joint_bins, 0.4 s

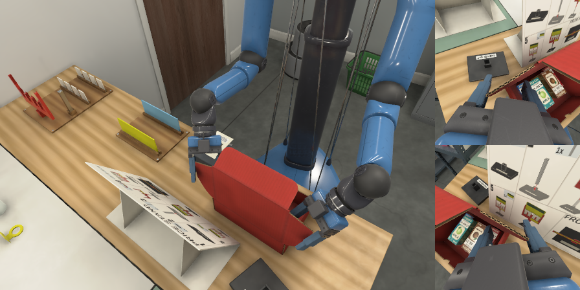R joints 10 3 104 23 -68 -33, 593 -222 173, 65 26 -71, 37 -93 0, 67. L joints -4 23 76 34 -71 -53, 672 58 172, 41 -56 -72, -80 -59 0, 66. Torso joints 775. Base. Camera 1035 41 905, -59 -29 -76, -37 93 -7

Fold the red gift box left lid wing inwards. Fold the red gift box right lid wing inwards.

92 116 139 70 146 208 74 107 103 162 91 149 192 73 128 128 128 128
